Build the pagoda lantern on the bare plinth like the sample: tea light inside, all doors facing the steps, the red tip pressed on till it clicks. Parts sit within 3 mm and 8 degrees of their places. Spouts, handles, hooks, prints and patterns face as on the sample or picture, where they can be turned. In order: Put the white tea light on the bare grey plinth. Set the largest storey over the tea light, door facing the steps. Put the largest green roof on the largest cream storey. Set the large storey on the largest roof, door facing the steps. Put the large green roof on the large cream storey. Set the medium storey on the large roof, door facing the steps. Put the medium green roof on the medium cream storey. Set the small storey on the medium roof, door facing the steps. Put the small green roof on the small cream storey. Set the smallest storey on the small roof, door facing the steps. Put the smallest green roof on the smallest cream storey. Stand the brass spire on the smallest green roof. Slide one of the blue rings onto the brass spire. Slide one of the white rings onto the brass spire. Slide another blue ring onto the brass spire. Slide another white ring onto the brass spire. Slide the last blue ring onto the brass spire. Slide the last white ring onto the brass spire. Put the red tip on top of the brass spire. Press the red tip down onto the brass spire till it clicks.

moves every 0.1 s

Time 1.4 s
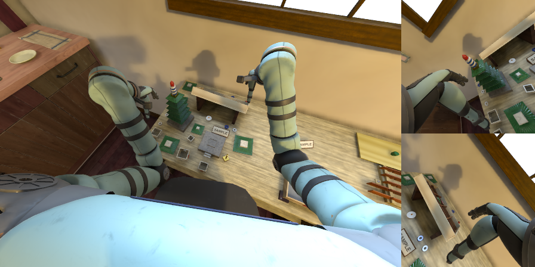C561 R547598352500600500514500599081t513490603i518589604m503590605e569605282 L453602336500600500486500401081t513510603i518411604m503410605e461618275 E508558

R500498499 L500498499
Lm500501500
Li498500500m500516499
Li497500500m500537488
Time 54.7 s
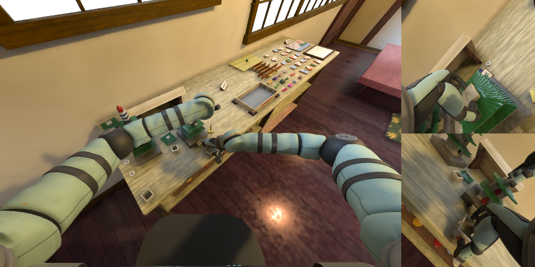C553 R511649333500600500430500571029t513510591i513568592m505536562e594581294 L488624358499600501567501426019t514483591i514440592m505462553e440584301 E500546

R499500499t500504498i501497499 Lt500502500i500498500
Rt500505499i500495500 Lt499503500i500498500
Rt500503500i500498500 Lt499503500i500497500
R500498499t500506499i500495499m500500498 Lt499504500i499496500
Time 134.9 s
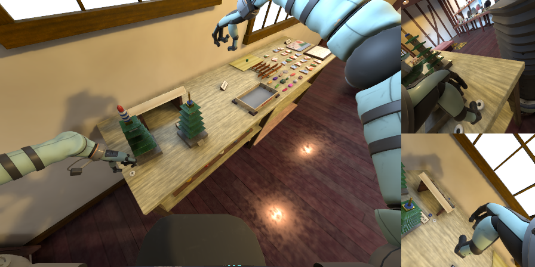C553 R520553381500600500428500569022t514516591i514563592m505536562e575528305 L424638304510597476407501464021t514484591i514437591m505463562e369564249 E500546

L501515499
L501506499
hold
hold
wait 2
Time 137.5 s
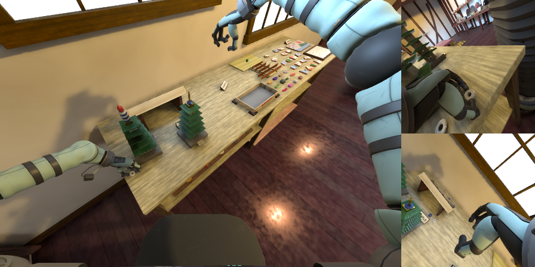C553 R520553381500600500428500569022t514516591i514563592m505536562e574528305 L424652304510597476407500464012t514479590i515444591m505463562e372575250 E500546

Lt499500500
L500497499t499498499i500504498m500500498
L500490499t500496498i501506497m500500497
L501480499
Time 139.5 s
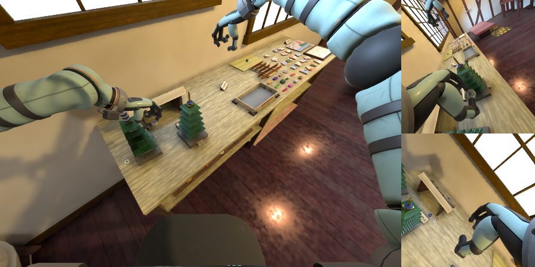C553 R520553381500600500428500569022t514516591i514563592m505536562e574528305 L464586325521597485443500418011t514477591i515446592m506462553e379549274 E500546

L535482534501488499500
L533483537501488499500
L531484540500488500500
L529486541500488500500
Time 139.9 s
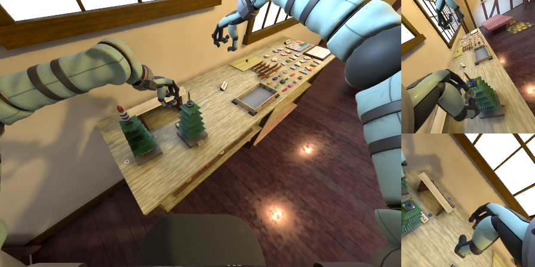C553 R520553381500600500428500569022t514516591i514563592m505536562e574528305 L477580340523597489456500410011t514477591i515446592m506462553e394548291 E500546

L527490538501491500500
L523494533501494500500
L515501522
L507506510
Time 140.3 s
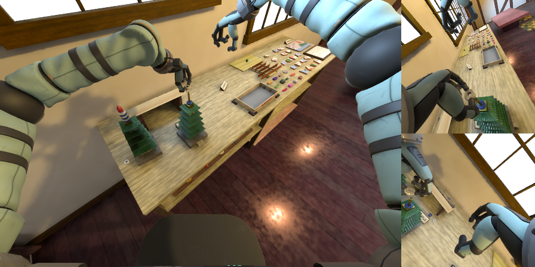C553 R520553381500600500428500569022t514516591i514563592m505536562e574528305 L488576357524597492467500406011t514477591i515446592m506462553e407547300 E500546

L501505503
L499502500
hold
hold
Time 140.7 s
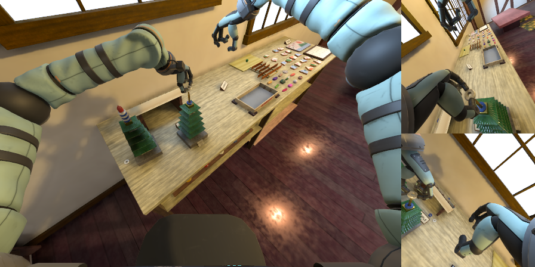C553 R520553381500600500428500569022t514516591i514563592m505536562e575528305 L489578358524597492467500406011t514477591i515446592m506462553e408548300 E500546

hold
hold
hold
L499499498
hold
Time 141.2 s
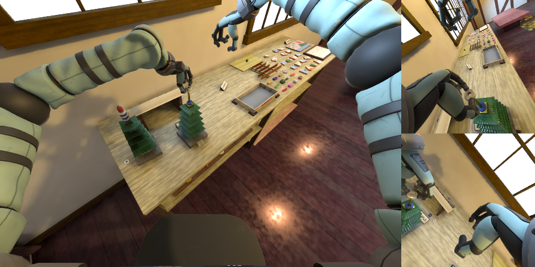C553 R520553381500600500428500569022t514516591i514563592m505536562e574528305 L489578358524597492467500406011t514477591i515446592m506462553e408548300 E500546

hold
hold
L500500499
L500502499
hold
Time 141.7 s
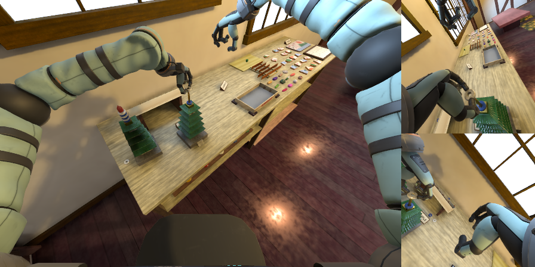C553 R520553381500600500428500569022t514516591i514563592m505536562e574528305 L489579358524597492467500406011t514477591i515446592m506462553e408549300 E500546

hold
hold
L501500498t499497498
L500502498
L500505499500500501500
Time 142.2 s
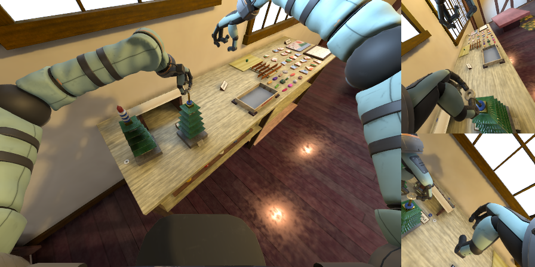C553 R520553381500600500428500569022t514516591i514563592m505536562e574528305 L489580358524597492467500406011t514477591i515446592m506462553e407549300 E500546

L500507499
L500508499
L500508499
L500510498
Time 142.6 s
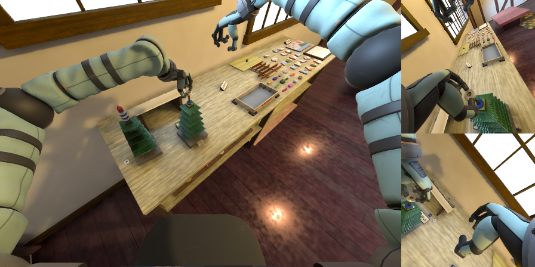C553 R520553381500600500428500569022t514516591i514563592m505536562e574528305 L488584358523597492467500406011t514477591i515446592m506462553e408551300 E500546

L500512498
L500514499
L500514499
L501511499
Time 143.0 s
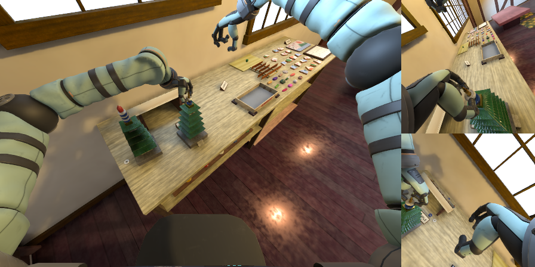C553 R520553381500600500428500569022t514516591i514563592m505536562e574528305 L488590358523597492467500406011t514477591i515446592m506462553e407555300 E500546

L501508499
L500505499
L500502499
L500500499
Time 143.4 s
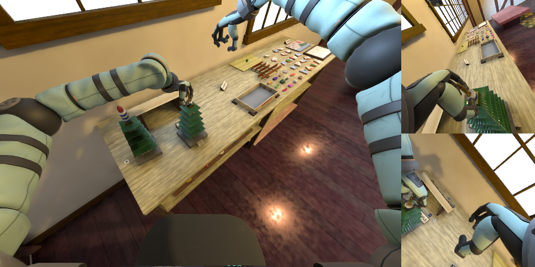C553 R520553381500600500428500569022t514516591i514563592m505536562e574528305 L489593358523597492467500406011t514477591i515446592m506462553e407557299 E500546

hold
hold
Lt499496498i501507497
R502499499500501500500 Lt500498499i501505498
R509499499500504500500 L500500499t500499500i500501500
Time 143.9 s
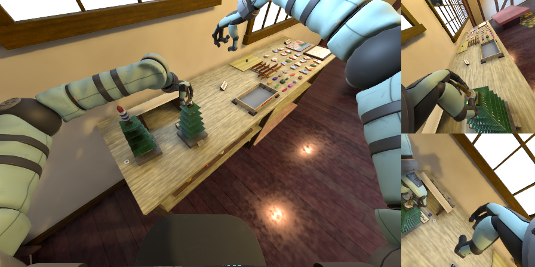C553 R520553381500600500428500570022t514516591i514563592m505536562e574528305 L489593358523597492467500406011t514477590i515446591m506462553e408557300 E500546

R517498498500507500500 Lt500501500i500499500
R524498498500512500500 Lt500502500i500498500
R527499498500515500500 L501498498t500503500i500498500
R528499498500516500500 L500496498t500503501i500497500
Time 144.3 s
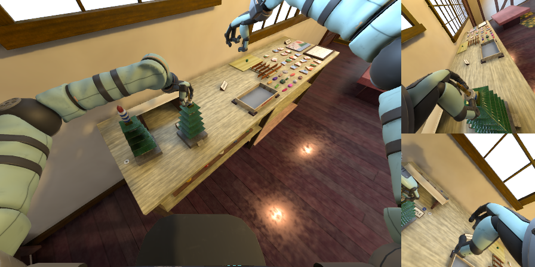C553 R530553381500600500441500581022t514516591i514563592m505536562e583526302 L489594358523597492467500406013t514479591i515444592m506462553e407557300 E500546

R527498499500516500500 L500493499t499506501i499493500m500501502
R523498499500512500500 L500488499t499504500i499494500m500501506
R516498498500508500500 L499480499t500503499m500502506
R508499498 L499466499m500501506
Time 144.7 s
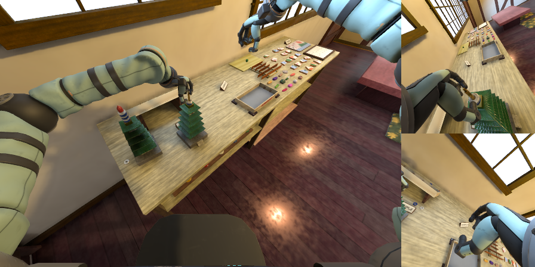C553 R540553381499600500458500591022t514516591i514563592m505536562e589525299 L488587358523597492467500405021t513484591i514437592m506464558e407554300 E500546

L493459502501502501500m500500504
L476468510502506503500m500499503
L460482518502511505500
L452493522503514506500
